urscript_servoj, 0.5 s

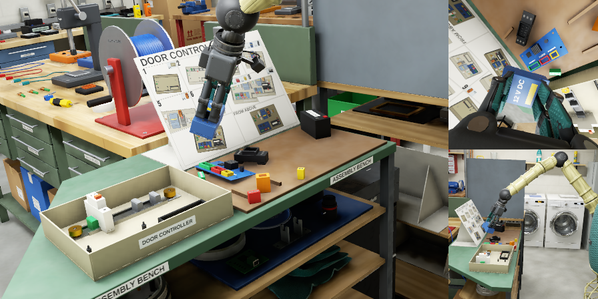R joints 144 12 21 96 -45 -32 5, 875 -137 168, 44 4 -89, -52 82 -22, 46. Torso joints 541. Camera -14 570 487, 72 -59 -35, -66 -75 -10
servoj([2.5148, 0.2137, 0.3663, 1.6815, -0.7819, -0.5504, 0.0890])
rq_move(151)
set_torso([0.541])

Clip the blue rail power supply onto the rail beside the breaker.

servoj([2.3823, 0.1407, 0.6213, 1.5401, -0.8144, -0.7625, -0.2823])
rq_move(174)
